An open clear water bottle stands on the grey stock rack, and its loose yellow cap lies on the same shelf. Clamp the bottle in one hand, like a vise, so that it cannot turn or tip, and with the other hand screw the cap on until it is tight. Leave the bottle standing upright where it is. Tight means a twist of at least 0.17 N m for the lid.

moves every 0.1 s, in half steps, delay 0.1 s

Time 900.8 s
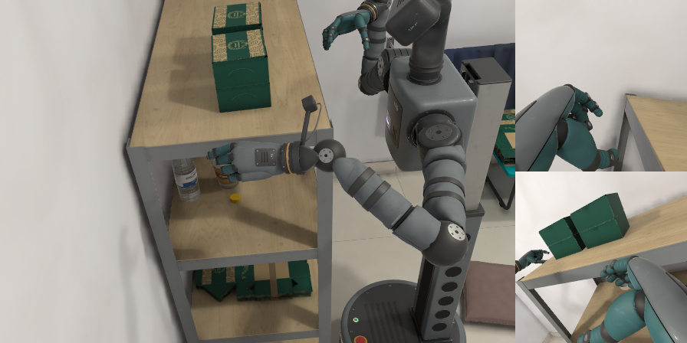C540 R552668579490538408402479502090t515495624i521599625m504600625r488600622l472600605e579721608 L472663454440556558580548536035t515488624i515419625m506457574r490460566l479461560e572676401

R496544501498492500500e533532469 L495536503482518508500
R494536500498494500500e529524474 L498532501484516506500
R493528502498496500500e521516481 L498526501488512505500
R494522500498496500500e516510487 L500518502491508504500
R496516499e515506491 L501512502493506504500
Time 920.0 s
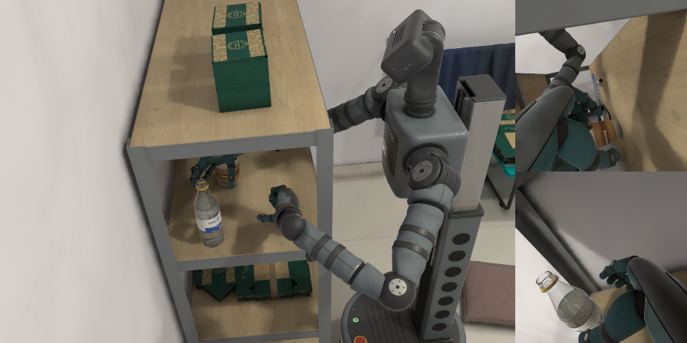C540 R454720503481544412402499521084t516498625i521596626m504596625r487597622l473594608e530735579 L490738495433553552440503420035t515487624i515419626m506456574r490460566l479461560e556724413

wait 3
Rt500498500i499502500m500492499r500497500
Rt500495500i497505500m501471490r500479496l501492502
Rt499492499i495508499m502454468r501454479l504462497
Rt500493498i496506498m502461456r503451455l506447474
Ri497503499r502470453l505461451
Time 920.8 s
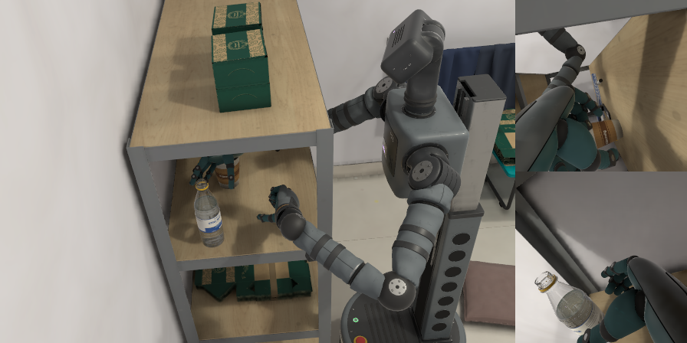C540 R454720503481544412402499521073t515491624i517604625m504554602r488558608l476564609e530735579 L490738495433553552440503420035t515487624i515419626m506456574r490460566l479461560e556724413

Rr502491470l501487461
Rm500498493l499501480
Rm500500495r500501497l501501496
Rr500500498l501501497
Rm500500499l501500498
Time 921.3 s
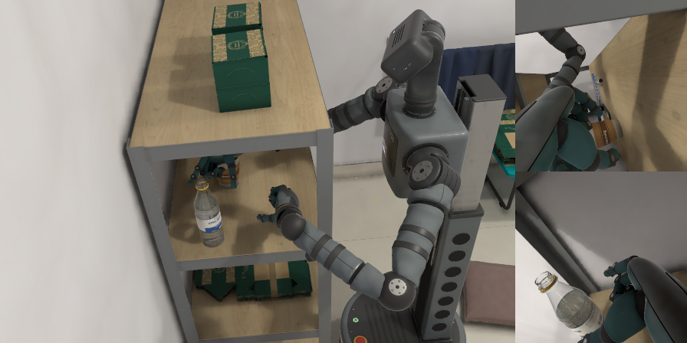C540 R454720503481544412402499521072t515488623i515605624m506543576r490540567l478538562e530735579 L490738495433553552440503420035t515487624i515419626m506456574r490460566l479461560e556724413

hold
Rl500500499
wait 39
R496496516506502501500t500510502i500492502
R488494530512502503500t500515502i500487502
R480492547520502503500t500516501i500485501
R475490558526504504500t500512500i500489500
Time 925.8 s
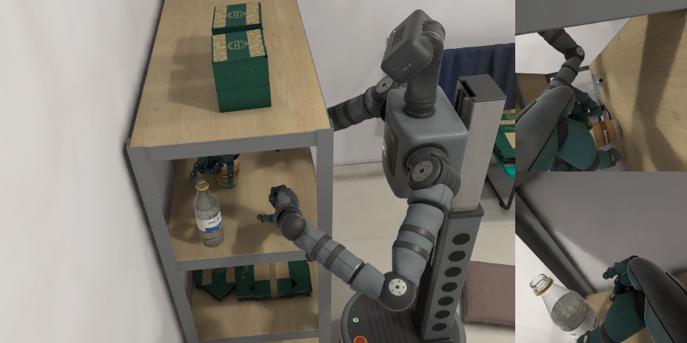C540 R451720508479549415402497522055t515499625i515594626m506544575r490540566l479539560e529732581 L490738494433553552440503420035t515487624i515419626m506456574r490460566l479461560e556724413

R471488567529504507500t500511500i500490500
R469488573531504508500i500491500
R468488577533504506500t500506500i500496500
R470488577533504506500t500499500i500501500e492456525
R470490577534504504500t500505499i500494499m500500499r500500499l500500499
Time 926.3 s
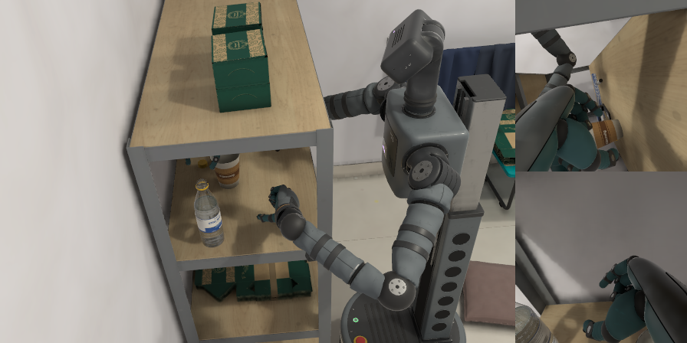C540 R442717528473570434404485523034t515513625i515581626m506544575r490540566l479539560e527721589 L490738495433553552440503420035t515487624i515419626m506456574r490460566l479461560e556724413

R472492578534504503500t499500500i500498500m501500500r500501500l500501500
R475492574533504500500t500506500i500494500m500500499
R477496573533504498500t500499500i500501500m500500501r500500501l500500501
R483504568534502496500m499500500
R488512563533502494500
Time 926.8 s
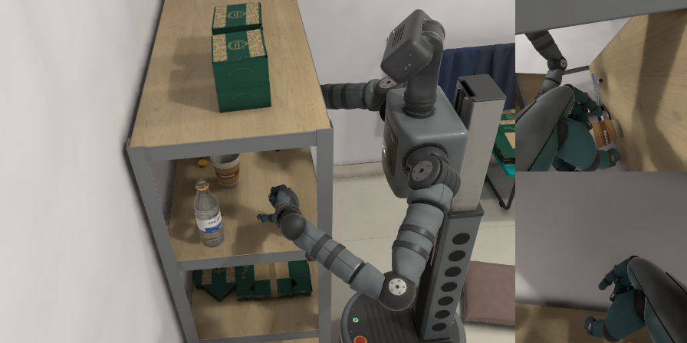C540 R435717549472587461404478519030t515516624i515577625m506543574r490540566l479539560e525711592 L490738495433553552440503420035t515487624i515419626m506456574r490460566l479461560e556724413

R493520552532504489500i500501500
R497528543532504487500m501500500
R500538533531502485500
R503542530531502485500
R504546526531502483500
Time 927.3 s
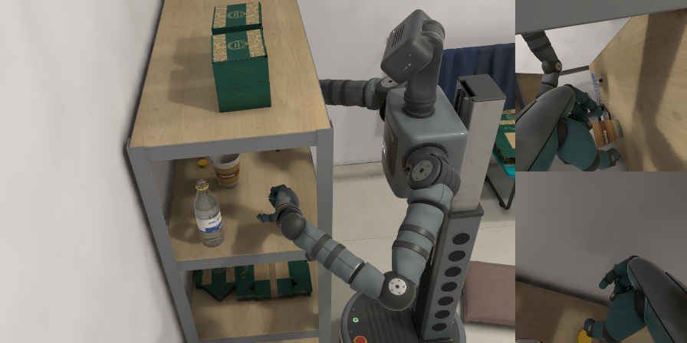C540 R433725563483598489402485516032t515514624i515579625m506544574r490540566l479539560e523707589 L490738495433553552440503420035t515487624i515419626m506456574r490460566l479461560e556724413

R502548523529502483500
R503546519526502486500
R504542516524500487500
R505534514519500490500
R504526509514502493500
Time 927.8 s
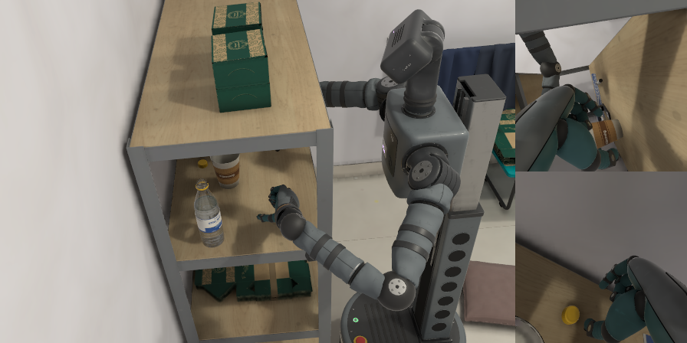C540 R434738570497599514401495514032t515514624i515579625m507544574r490540566l479539560e521707584 L490738495433553552440503420035t515487624i515419626m506456574r490460566l479461560e556724413

R504520507510502494500
R505512505507500496500
hold
R504500501
hold
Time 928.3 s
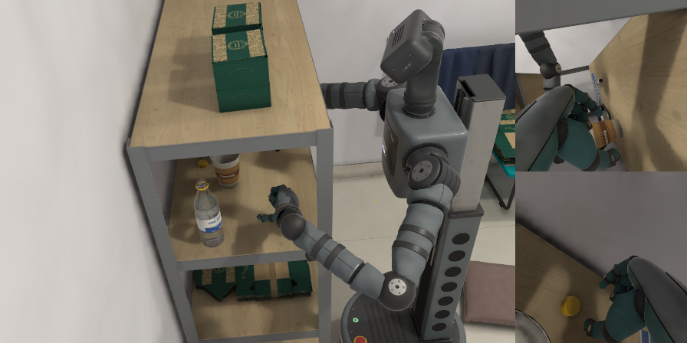C540 R435742572501598521401498514032t515514624i515579625m507544574r490540566l479539560e520707582 L490738495433553552440503420035t515487624i515419626m506456574r490460566l479461560e556724413

hold
R505508495500490500500t500503500i500498500l500500499
R508516492500480500500t501510499i501490499m500500498r500500498l500500498
R511524490502476500500t500503500i500497500m499500500r500500499l500500499
R511528490502474500500t500498500i500502500m500500501l501500500
R510534492502478500500m500500501r500500501e507514512
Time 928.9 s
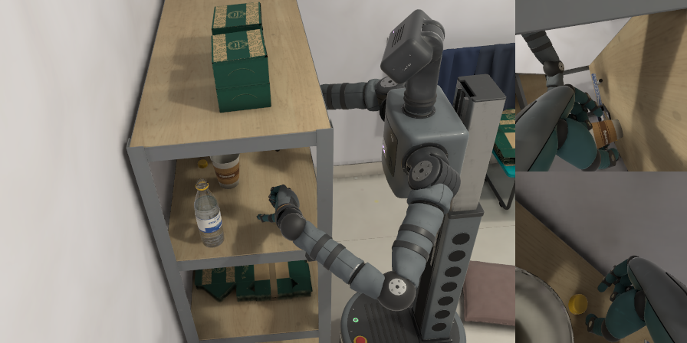C540 R436747569498598522400498497026t515519624i515575625m506544574r490540565l479539559e522711586 L490738495433553552440503420035t515487624i515419626m506456574r490460566l479461560e556724413

R508534494500484500500
R505528495500490500500
R504518499
R504508501
hold
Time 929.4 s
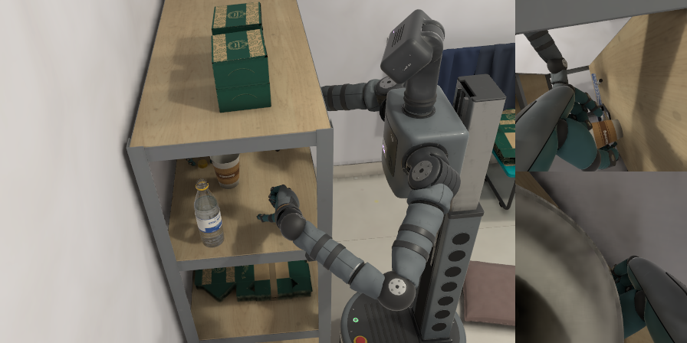C540 R436753569496597522401498489029t515516624i515577625m506544574r490540566l479539559e524714588 L490738495433553552440503420035t515487624i515419626m506456574r490460566l479461560e556724413

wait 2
R503500497t500503500i500498500
R503500495t500505500i500496500
hold
Rt501504500i500496500
Rt501504500i500496500
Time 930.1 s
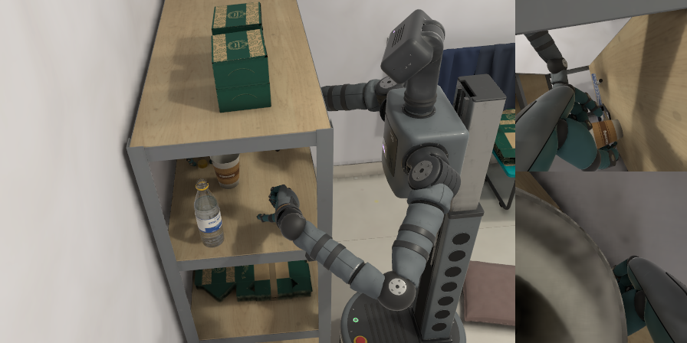C540 R437753568496597522401498489024t515520624i515574625m506544574r490540566l479539559e524714587 L490738495433553552440503420035t515487624i515419626m506456574r490460566l479461560e556724413

Ri499496500
Rt500504500i499496500
Ri500496500
Rt500504500i500495500
Rt500504500i500495500
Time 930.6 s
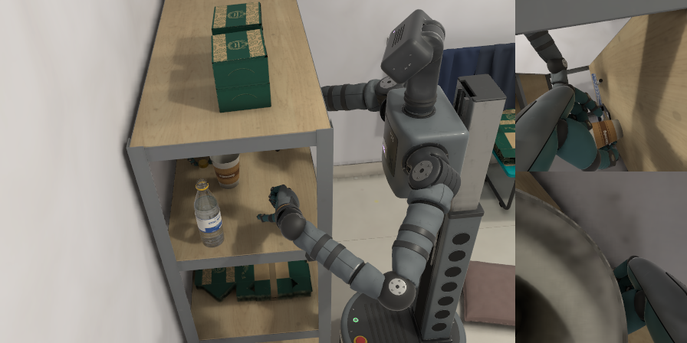C540 R437753568496597522401498489018t514523624i515568625m506543574r490540566l479539559e524714587 L490738495433553552440503420035t515487624i515419626m506456574r490460566l479461560e556724413

Rt501501500i500499500
Rt501506499i501495499m500500499r500500499
Rt502511498i502490497m500500497r500500497l500500498
Rt502513497i502488496
R502498500i501489497m500500497r500500497l501500497
